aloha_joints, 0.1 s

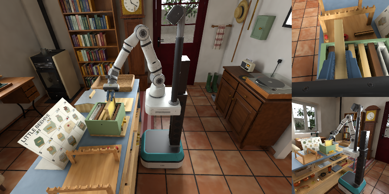R joints -17 13 132 82 52 44, 420 292 1091, 3 82 -57, 100 -4 0, 19. Torso joints 545. Base. Camera 105 1107 1647, 5 -83 -55, -100 -3 -4
[-0.297, 0.220, 2.304, 1.434, 0.903, 0.768, 0.17, 0.545, 0.000, 0.000, 0.000]

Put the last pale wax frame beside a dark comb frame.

[-0.296, 0.321, 2.333, 1.538, 0.891, 0.602, 0.00, 0.545, 0.000, 0.000, 0.000]
